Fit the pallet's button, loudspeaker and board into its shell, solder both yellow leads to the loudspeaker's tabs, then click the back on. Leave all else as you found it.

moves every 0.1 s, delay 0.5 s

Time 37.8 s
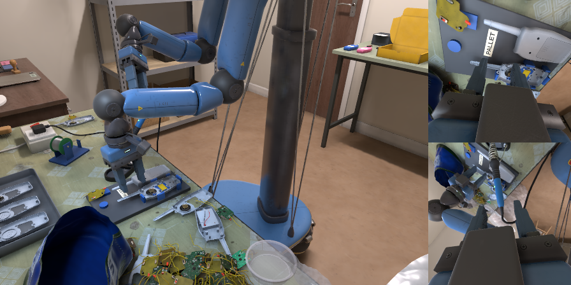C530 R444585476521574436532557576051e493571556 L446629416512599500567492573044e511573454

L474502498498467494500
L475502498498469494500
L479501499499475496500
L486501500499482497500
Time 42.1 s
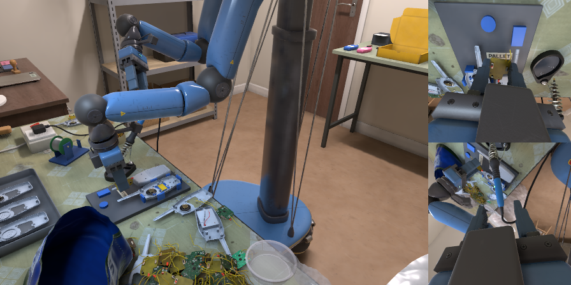C530 R444585476521574436532557576051e493571556 L445630418509599510449497586035e512573454

hold
L500501500
L500500500500500500500
hold
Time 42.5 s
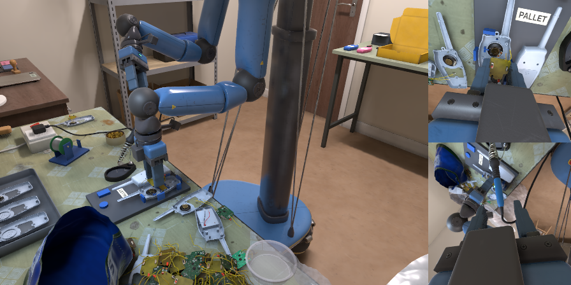C530 R444585476521574436532557576051e493571556 L463630422501600502440499580035e530575464

L500501500
L498503500
L497504500499501500500
L498504500
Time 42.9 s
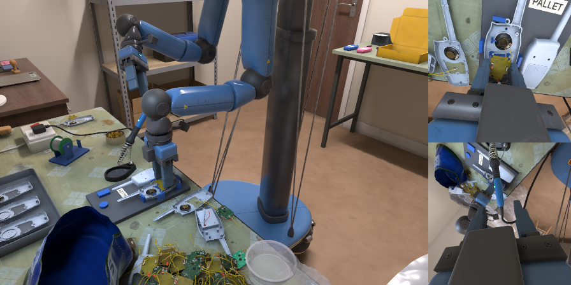C530 R444585476521574436532557576051e493571556 L467632423500600500439499579035e534575467

hold
L501501500
hold
hold
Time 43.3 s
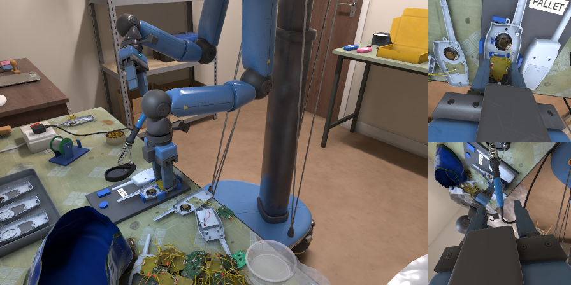C530 R444585476521574436532557576051e493571556 L467633423499600500439499579035e533575467

L500501500500500500504
hold
L500500500
L500497500
